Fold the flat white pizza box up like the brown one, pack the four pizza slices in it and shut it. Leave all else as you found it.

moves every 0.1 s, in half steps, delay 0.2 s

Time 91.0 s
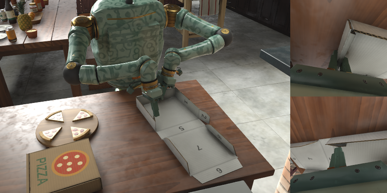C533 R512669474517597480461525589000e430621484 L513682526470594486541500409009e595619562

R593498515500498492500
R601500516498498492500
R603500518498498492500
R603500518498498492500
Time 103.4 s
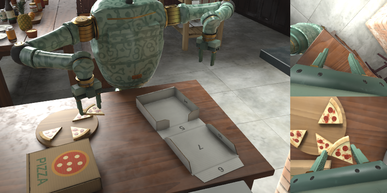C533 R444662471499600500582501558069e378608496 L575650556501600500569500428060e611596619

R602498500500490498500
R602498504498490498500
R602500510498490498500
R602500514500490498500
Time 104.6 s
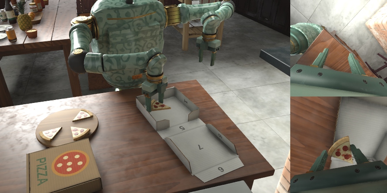C533 R511664481499600500566501575069e441610484 L575650556501600500569500428060e611596619

R573514535500494498500
R555510526500496498500
R528506513
R506502502500498498500
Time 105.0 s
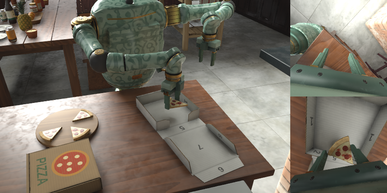C533 R529667489499600500562501579069e457613490 L575650556501600500569500428060e611596619

hold
hold
R508516498
R514538495500498498500
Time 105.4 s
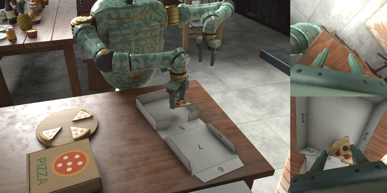C533 R531668489500600500561500579069e458613491 L575650556501600500569500428060e611596619

R510556496
R502562498
R500554500
R500538502
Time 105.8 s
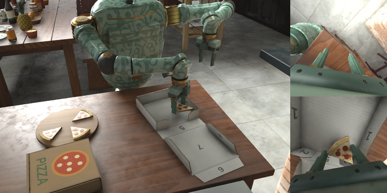C533 R533679489500600500560500580069e460620493 L575650556501600500569500428060e611596619

R498520502
R498506500
hold
hold
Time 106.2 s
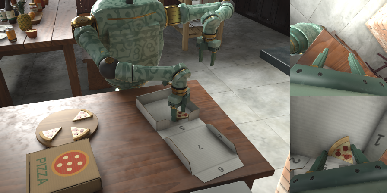C533 R533685489501600500560500580070e460623494 L575650556501600500569500428060e611596619

R500500500
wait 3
R498498500500500500520
hold
hold
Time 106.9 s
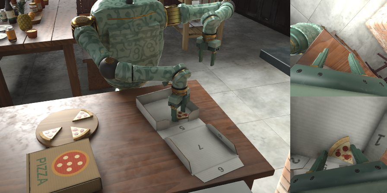C533 R533685489501600500560500580074e460623494 L575650556501600500569500428060e611596619

hold
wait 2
R498472500
R498444500
R498428500
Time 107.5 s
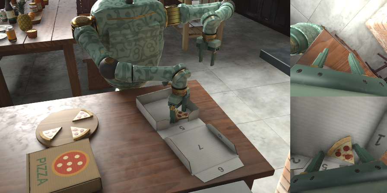C533 R533680488501600500560500580089e460622494 L575650556501600500569500428060e611597619

R496424500500500502500
R486436495500502502500
R472454491
R449472482500506500500
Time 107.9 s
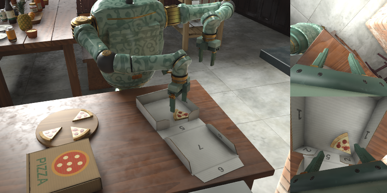C533 R531666488500600500561500579089e458613491 L576650556501600500569500428060e611596619

R427484473500510500500
R413492471500512502500
R407494471500512502500
R405496470502512500500
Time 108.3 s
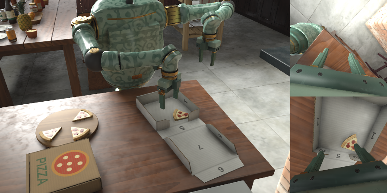C533 R517663483500600499566501575089e444609485 L575650556500600500569500428060e611597619

R403498472502514500500
R401500476500514502500
R401500476500514502500e406504502
R403500478500514502500
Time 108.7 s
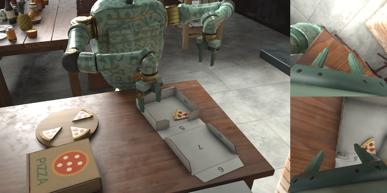C533 R496662477500600499573500568089e423608482 L575650556500600500569500428060e611597619

R401500480500516502500
R401500480502516502500
R401500480502516500500
R401502482500516500500
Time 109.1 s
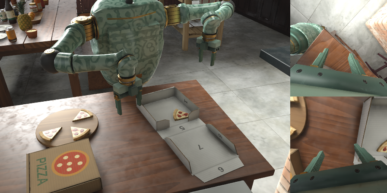C533 R474662472500600500580500560089e402608485 L575650556500600500569500428060e611596619

R407500485500516502500
R426498487500514502500
R442500490500510502500
R446502490500510502500
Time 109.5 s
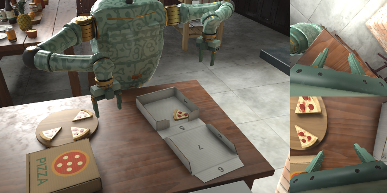C533 R454662468500600500587500550089e385607492 L575650556501600500569500428060e611596619

R442504488500510500500
R428514485500512500500
R419522485500516500500
R426522485500514500500
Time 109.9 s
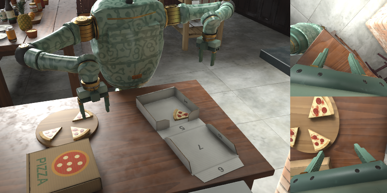C533 R440664465500600500591500542089e375607498 L575650556501600500569500428060e611596619

R446518488500510500500
R472510493
R490502500
hold
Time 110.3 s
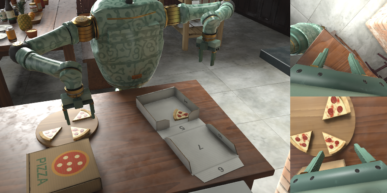C533 R428668463500600500594500535089e368607504 L575650556501600500569500428060e611596619

hold
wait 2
R502500500
hold
R502498502
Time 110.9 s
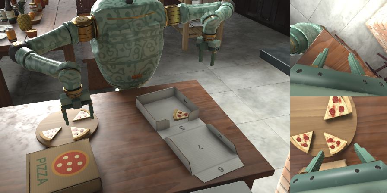C533 R428668463500600500594500535089e368607504 L575650556501600500569500428060e611596619

hold
hold
R500500500
R498512498
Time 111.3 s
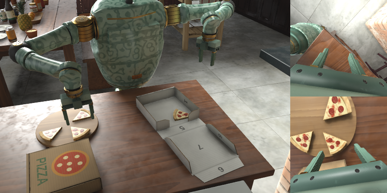C533 R428668463500600500594500535089e368607504 L575650556501600500569500428060e611596619

R496530498
R494544498
R496550498500502500500
R498546500
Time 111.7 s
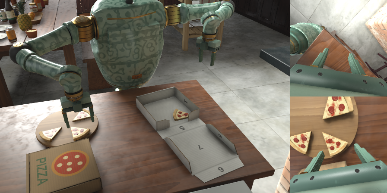C533 R428674462500600500594500535089e368609504 L575650556501600500569500428060e611596619

R500538500
R500524500
R498510500
hold
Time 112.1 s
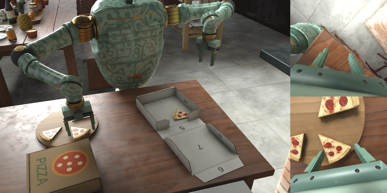C533 R428682462500600500594500535089e370612504 L575650556501600500569500428060e611596619

hold
hold
R500500502500500500479
hold
hold
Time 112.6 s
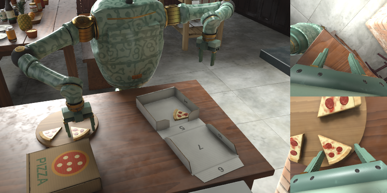C533 R427683462500600500594500535079e369612504 L575650556501600500569500428060e611596619

R500498500
hold
hold
hold
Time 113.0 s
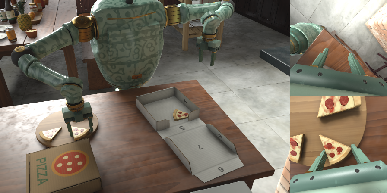C533 R427683462500600500594500535072e369612504 L575650556501600500569500428060e611596619

hold
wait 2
R500470502
R500438502
R502426502
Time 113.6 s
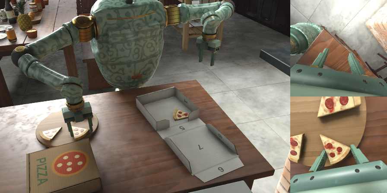C533 R428680462500600500594500534070e369611504 L575650556501600500569500428060e611596619

R508428502500498502500
R526444507500494502500
R546464514500492500500
R569480523502488500500
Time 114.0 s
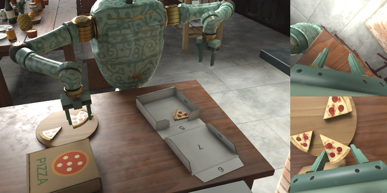C533 R432664463500600499593501537069e369607503 L575650556501600500569500428060e611596619

R587488529502484500500
R597494536500482500500
R597498538500482500500
R587498537500484500500
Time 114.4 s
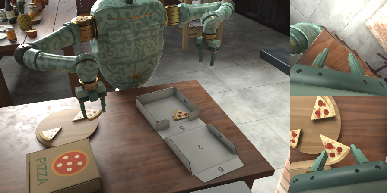C533 R449662469499600500588501547069e380608494 L575650556501600500569500428060e611596619

R575500537500486498500
R557500530500488498500
R547498526500490498500
R557498534500488498500
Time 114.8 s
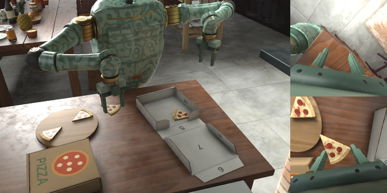C533 R467662477499600500582501557069e394608488 L575650556501600500569500428060e611596619

R574500547500484500500
R584500555500484500500
R584498559500482500500
R582500563502482500500
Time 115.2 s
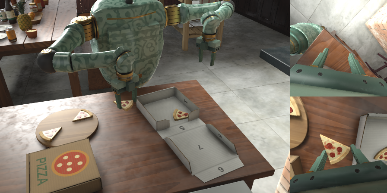C533 R484662488499600499575501566069e409608483 L575650556501600500569500428060e611596619

R580504567502482498500
R575512569500482498500
R570522567500484498500e584522509
R556522556500486498500e570526513
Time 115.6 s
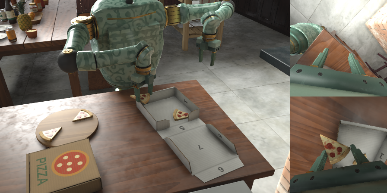C533 R499664500499600500566501575069e429609482 L575650556501600500569500428060e611596619

R542518542500490498500
R521510525
R506504508500498500500
hold
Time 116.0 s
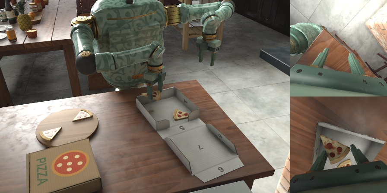C533 R509668510500600500560501580069e441613484 L575650556501600500569500428060e611596619

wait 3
R498498500
hold
R498498500
hold
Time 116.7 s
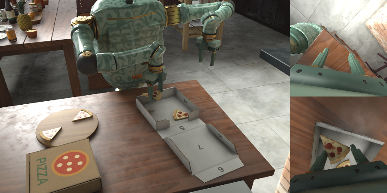C533 R509668510499600500560501580069e441613484 L575650556501600500569500428060e611596619

hold
R500522502
R502546500500500498500
R502558500
R500558500
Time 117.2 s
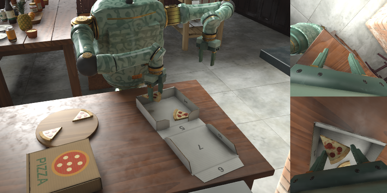C533 R509673510500600500560500580069e440616485 L575650556501600500569500428060e611596619

R500548502
R500534502
R500518502
hold
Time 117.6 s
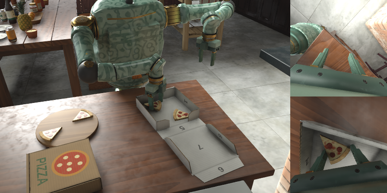C533 R509685510500600500560500580069e440624487 L575650556501600500569500428060e611596619

hold
hold
R500498500500502500520
Re498508502
hold
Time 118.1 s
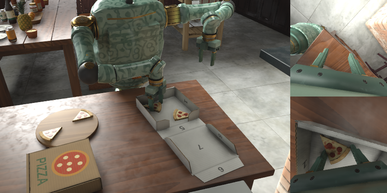C533 R509685510500600500560500580080e440625487 L575650556501600500569500428060e611596619

R498500500
hold
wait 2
R500468500
R500438500500498500500
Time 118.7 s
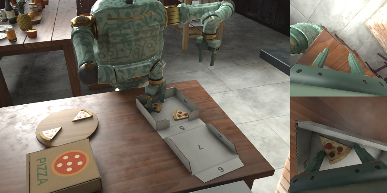C533 R509685510500600500560500580089e440626487 L575650556501600500569500428060e611596619

R500422500
R496422498
R489436486500494500500
R479456469500488500500
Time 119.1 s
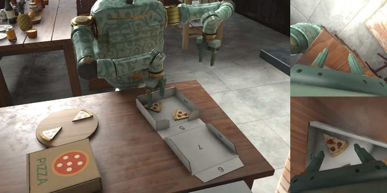C533 R509671510500600500560500580089e440614484 L575650556501600500569500428060e611596619

R466474447500482500500
R451486428500478500500e436508492
R437492424500474500500e424516495
R425496427500472500500e418512501
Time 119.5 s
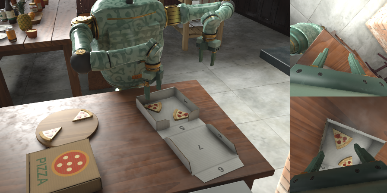C533 R503663501501600500551500586089e430611482 L575650556500600500569500428060e611597619

R416498435498472500500e414510507
R410500445498472502500e412510511
R406500456500472502500
R401500466500472500500
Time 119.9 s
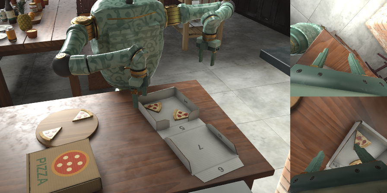C533 R486662485501600500531500595089e410614483 L575650556500600500569500428060e611597619

R397500478498472500500
R394500490498472502500
R396500502500472502500
R403498512500474500500
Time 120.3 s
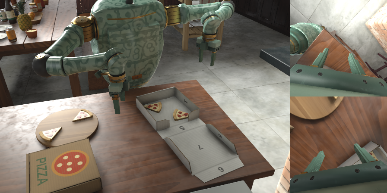C533 R463662478501600500510500600089e388614491 L575650556501600500569500428060e611597619

R423498517500478500500
R441500520500484502500
R445504524500484502500
R441506532500482500500
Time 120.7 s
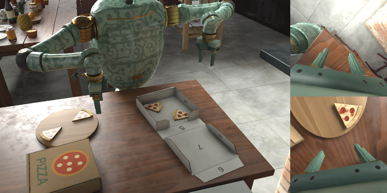C533 R444662481501600500491500600089e372612501 L575650556501600500569500428060e611597619

R430514545500478500500
R428520555502476502500
R438520552502478502500
R454516540500484500500
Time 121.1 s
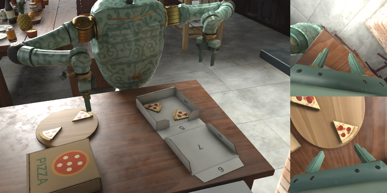C533 R429665489500600500476500597089e359606515 L575650556501600500569500428060e611597619

R475510523500492500500
hold
R500500502
hold
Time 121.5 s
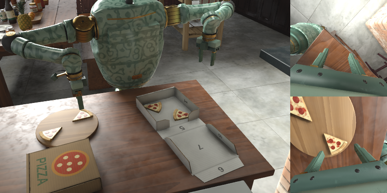C533 R421668496500600500466500594089e354602523 L575650556501600500569500428060e611597619

R500502500
R504520498
R508540498500498500500
R506548498
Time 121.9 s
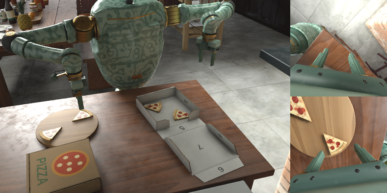C533 R421669496500600500467500594089e355603522 L575650556501600500569500428060e611597619

R504546498
R504540500500500498500
R502534502
R500518500
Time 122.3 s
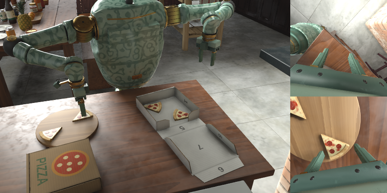C533 R423679496500600500466500594089e356607519 L575650556501600500569500428060e611597619

hold
hold
hold
hold
R500500502500500500480
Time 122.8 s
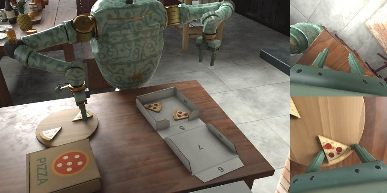C533 R423683496500600500466500594089e356607519 L575650556501600500569500428060e611597619

hold
hold
hold
hold
hold
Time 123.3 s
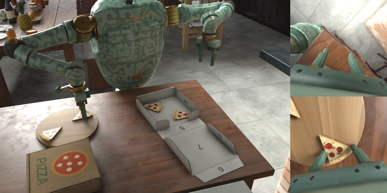C533 R423683496500600500466500594074e356607519 L575650556501600500569500428060e611597619

hold
R500500500500500500497
hold
hold
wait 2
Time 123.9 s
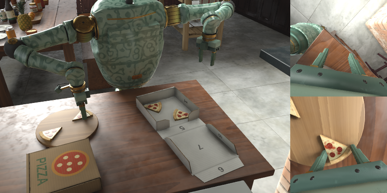C533 R423683496500600500466500594070e356607519 L575650556501600500569500428060e611597619

R498470500
R498438500
R502426498
R506428494500498502500
R519444483500494502500
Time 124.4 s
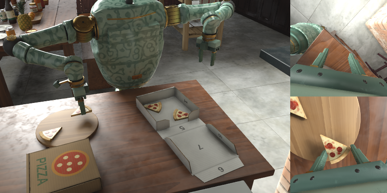C533 R423672496500600500466500594070e355604521 L575650556501600500569500428060e611597619

R535464469500492500500
R556480454500488500500
R570488447500484500500
R564494454500486500500
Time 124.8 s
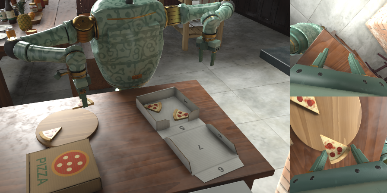C533 R431663489500600500460500591070e362608512 L575650556501600500569500428060e611597619

R551498468500488500500
R551500474498490498500
R563500474498488498500
R581500475500484500500
